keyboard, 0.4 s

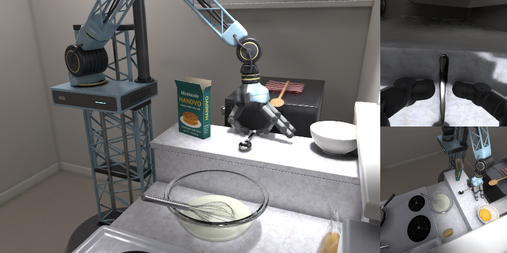R 203 412 997, 6 99 -12, 92 -10 -39, 21, tips 0 -23 157, 30 125 157, 0 22 160, -30 125 157. Camera 416, -1 35 93, 100 2 0

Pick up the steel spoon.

> r2 x12 thumb 0 6 0 middle 0 -7 0
